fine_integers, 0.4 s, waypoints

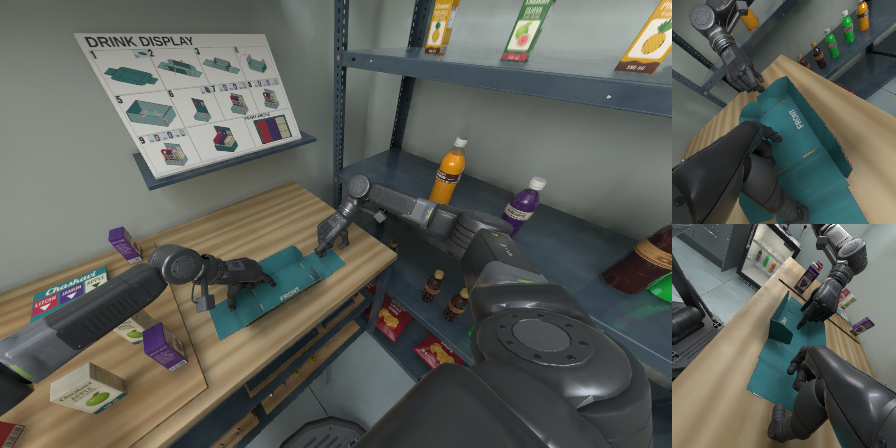R 467 -309 19, 0 4 -100, 0 100 4, 29, tips 16 16 107, 16 77 107, 6 44 74, -10 40 66, -22 39 60. L 464 -58 13, 0 -1 -100, -7 100 -1, 69, tips 15 11 122, 15 -102 125, 6 -43 75, -10 -40 66, -22 -40 59. Base. Head -34 40. Camera 75 -49 550, 62 -43 -66, -56 -83 1
46747,-30850,1930,-66,-31369,-604,2870,1599,1642,10743,1611,7659,10728,604,4365,7447,-1003,4045,6577,-2164,3908,5977,46379,-5769,1271,-1126,31380,-151,6879,1518,1138,12230,1536,-10158,12477,600,-4325,7454,-1004,-3993,6627,-2160,-3955,5910,0,0,0,-5905,6924

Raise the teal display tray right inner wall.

46951,-30903,1017,808,-31296,-1042,2545,1613,1915,10587,1629,7510,10724,604,4365,7347,-959,4052,6614,-2125,3913,6002,46211,-5545,273,-1144,31455,9,5497,1431,696,12274,1548,-9102,12746,589,-4292,7536,-1030,-3980,6716,-2154,-3930,5989,7,42,0,-5905,6924
